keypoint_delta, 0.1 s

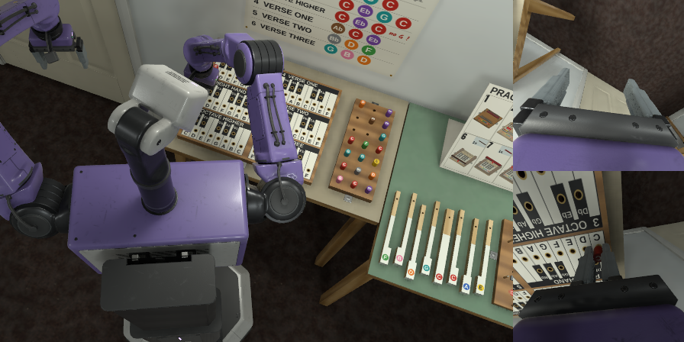R -70 1238 813, 0 100 0, -94 0 33, 15. L -425 1036 758, 0 100 0, -100 0 -8, 94. Base. Camera 1290, 7 91 41, 100 -8 0

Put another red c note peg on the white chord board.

R500506500493501502506501498 L500500500 B500500500
